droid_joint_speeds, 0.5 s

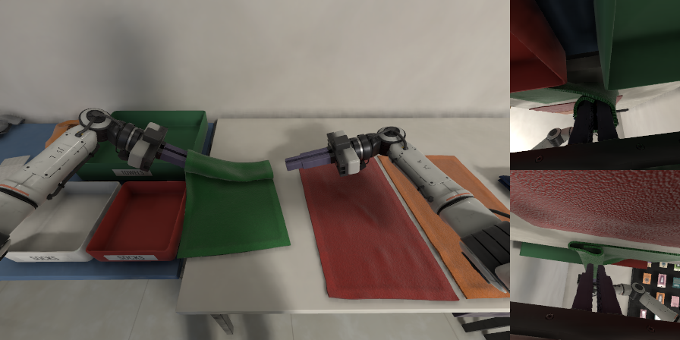R joints 50 29 -39 55 -62 81 -87, 569 -100 880, -1 95 -31, -100 -1 0, 7. L joints 53 38 -43 64 -67 82 -79, 559 150 882, 0 -86 -52, 100 0 0, 7. Torso joints 315. Base. Head 0 46. Camera 151 0 1286, 70 0 -72, 0 -100 0

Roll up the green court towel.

[0.03, -0.20, -0.08, -0.01, -0.09, -0.18, 0.07, 0.93, 0.00, 0.00, 0.00, 0.00, 0.00, 0.00, 0.00, 0.93, 0.000, 0.000, 0.000, 0.000, 0.00, 0.00]
